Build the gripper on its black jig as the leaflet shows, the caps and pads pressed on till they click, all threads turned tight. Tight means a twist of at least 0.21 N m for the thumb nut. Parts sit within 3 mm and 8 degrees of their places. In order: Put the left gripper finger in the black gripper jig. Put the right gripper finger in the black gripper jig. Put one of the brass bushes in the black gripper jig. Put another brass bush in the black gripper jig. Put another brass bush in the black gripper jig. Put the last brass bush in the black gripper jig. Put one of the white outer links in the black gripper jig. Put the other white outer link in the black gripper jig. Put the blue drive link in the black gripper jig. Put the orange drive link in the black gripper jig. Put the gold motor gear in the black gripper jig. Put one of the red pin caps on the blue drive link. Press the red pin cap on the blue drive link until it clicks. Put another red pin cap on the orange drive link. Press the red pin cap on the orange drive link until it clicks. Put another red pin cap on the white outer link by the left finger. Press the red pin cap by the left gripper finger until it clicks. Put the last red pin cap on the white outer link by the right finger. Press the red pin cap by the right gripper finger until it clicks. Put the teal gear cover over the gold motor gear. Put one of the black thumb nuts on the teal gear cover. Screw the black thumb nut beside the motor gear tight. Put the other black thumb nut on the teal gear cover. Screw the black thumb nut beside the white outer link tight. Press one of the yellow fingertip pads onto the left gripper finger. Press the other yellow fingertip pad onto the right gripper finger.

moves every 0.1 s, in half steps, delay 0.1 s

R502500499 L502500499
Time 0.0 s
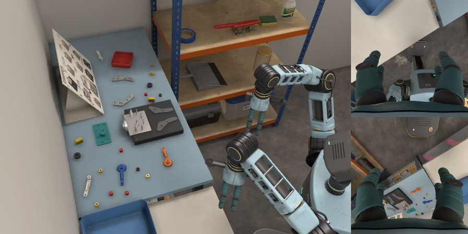C549 R583760474500600500474500403112t519434631i519566631m481566631r481434631e646737503 L550750392500600500526500597112t519566631i519434631m481434631r481566631e600732348

R502496499 L502496499
R502486499e497488499 L502486499e498488501
R502472499e500472500 L503472498e498472501
R503456498e500456500 L503456498e500456500
R503442498e497448499 L503442498e497448504
R503432498e495442496 L503432498e500442512
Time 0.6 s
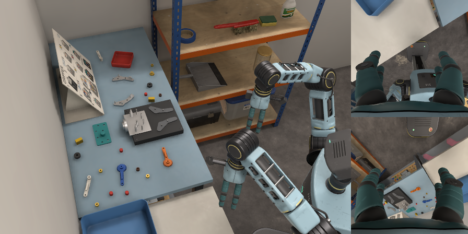C549 R583756474501600500474500403112t519434631i519566631m481566631r481434631e646731503 L550745392500600500526500597112t519566631i519434631m481434631r481566631e600727348

R502432499e495442496 L502432499e503440514
R502436499e496442497 L502436499e504440511
R502440499e497442499 L502440499e501442506
R502442499e497442499 L502442499e499442503
R502442499e500442500 L502442499e498444501
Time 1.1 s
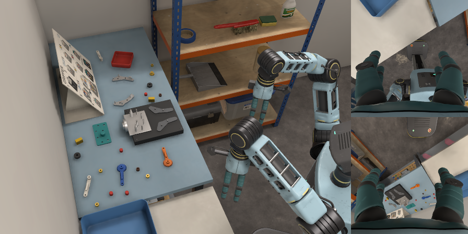C549 R583743474501600500474500403112t519434631i519566631m481566631r481434631e645720502 L550732392500600500526500597112t519566631i519434631m481434631r481566631e600715350

R502442499e500442500 L502442499e497444499
R503442498e500442500 L502444499e494444497
R503442498e498442501 L503442498e496444497
R503440498e497442499 L503440498e499442503
R502440499e497442499 L503440498e499442503
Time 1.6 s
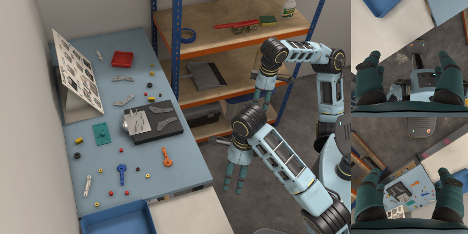C549 R583731474501600500474500403112t519434631i519566631m481566631r481434631e646708502 L550721392500600500526500597112t519566631i519434631m481434631r481566631e600704349

R502442499e497442499 L503442498e498444501
R502448499e499444503 L502448499e492446493
R502458499e503448505 L502458499e494450490
Re502464503 L502474499e497464490
hold
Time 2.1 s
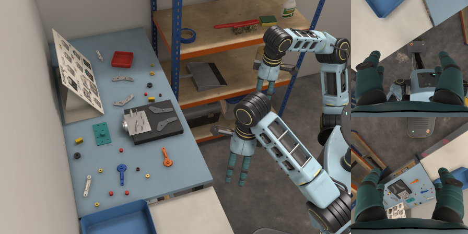C549 R583721474500600500474500403112t519434631i519566631m481566631r481434631e646697503 L550710392500600500526500597112t519566631i519434631m481434631r481566631e600693348

hold
hold
hold
hold
R498500501501502502500
R490508506503504505500
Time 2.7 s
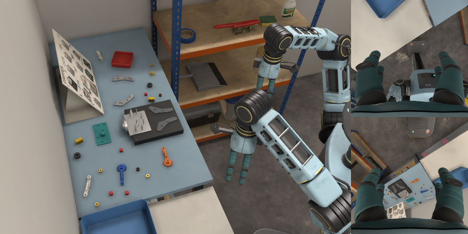C549 R582720474500600500474500403112t519434631i519566631m481566631r481434631e646697503 L550709392500600500526500597112t519566631i519434631m481434631r481566631e600692348

R476520514506506510500e491510512
R461532524511508517500e488516520
R445544533515510524500e485522527
R430552539518512533500e486526533
R417556544521512541500e485532538
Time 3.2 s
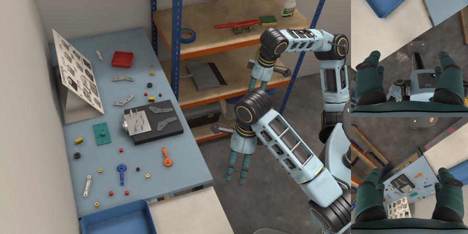C549 R573727479489599508468504405112t519434631i519566631m481566631r481434631e644700507 L550709392500600500526500597112t519566631i519434631m481434631r481566631e600692348

R406558545521510550500e485538543
R396556544521506559500e486546549
R388550537520498569500e488554552
R385538523519490579500e490560556
R389524502515480585500e494568558
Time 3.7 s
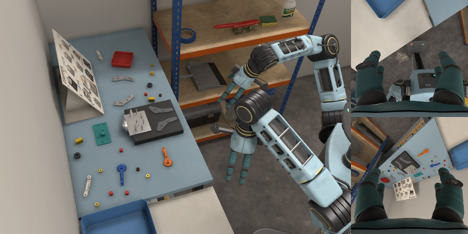C549 R551738488453585522464503407112t519434631i519566631m481566631r481434631e641709516 L550709392500600500526500597112t519566631i519434631m481434631r481566631e600692348

R400506476512468592500e498574558
R416486444506456597500e504580557
R440464412503442601500e510582554
R468440385502426602500
R497418362503412601500
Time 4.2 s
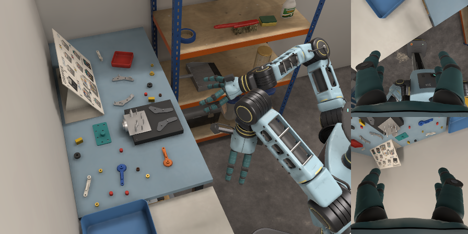C549 R533734477407538503494493400112t519434631i519566631m481566631r481434631e641723526 L550709392500600500526500597112t519566631i519434631m481434631r481566631e600692348

R527402350510398600500
R555406353522392593500e509566529
R580436364538390582500e505558522
R596486385556392567500e506552519
R605548409571398550500e502552515
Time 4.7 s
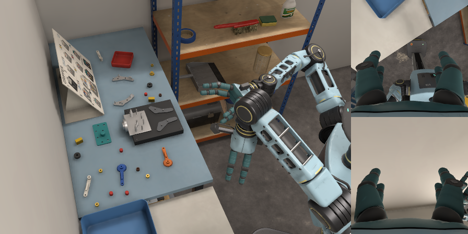C549 R542718448421488439557523421112t519434631i519566631m481566631r481434631e643734532 L550709392500600500526500597112t519566631i519434631m481434631r481566631e600692348

R602606445586408532500e501552513
R592658485598420516500e502548512
R577694531608436502500e503542510
R561712573612450488500e501536506
R549712612614466478500e506530506
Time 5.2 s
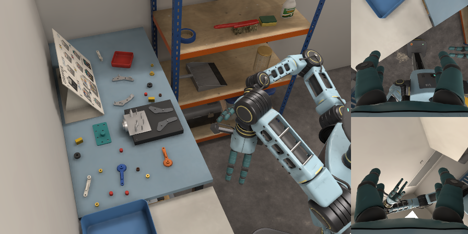C549 R561747445463531412578562489112t519434631i519566631m481566631r481434631e644744534 L550709392500600500526500597112t519566631i519434631m481434631r481566631e600692348

R540698647613480469500e506530506
R537676669610492467500e504522503
R537648683605502462500e504518503
R539618682596510463500e501518502
R541586672585516464500e501516502
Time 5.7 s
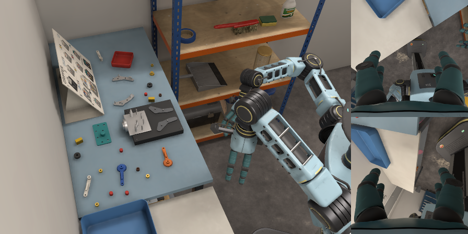C549 R569783478482586453588535531112t519434631i519566631m481566631r481434631e647749535 L550709392500600500526500597112t519566631i519434631m481434631r481566631e600692348

R541562656576518467500e498516501
R540542633564518471500
R534526607553518475500
R528514578540514482500
R519506551527510487500
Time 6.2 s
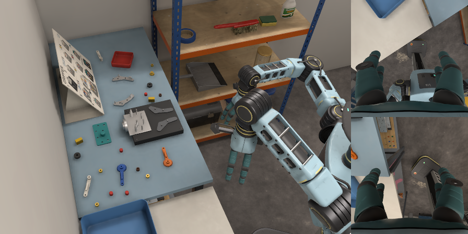C549 R576793505497600493596505529112t519434631i519566631m481566631r481434631e648751536 L550709392500600500526500597112t519566631i519434631m481434631r481566631e600692348

R512502525
hold
hold
R502498499
hold
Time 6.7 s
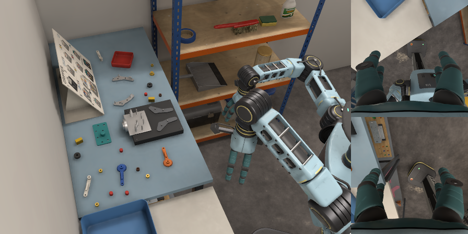C549 R577793508500600500596500527112t519434631i519566631m481566631r481434631e648751536 L550709392500600500526500597112t519566631i519434631m481434631r481566631e600692348

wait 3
R503498496
hold
hold
R503498496
hold
hold
B500499501
B502494507
B504486515
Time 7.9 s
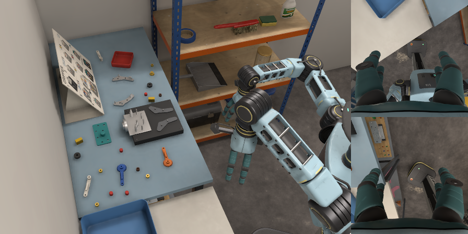C549 R577793508500600500596500527112t519434631i519566631m481566631r481434631e647751536 L550709392500600500525500597112t519566631i519434631m481434631r481566631e600692348

B506478523
B508472531
B510465539
B513458546
B515453552
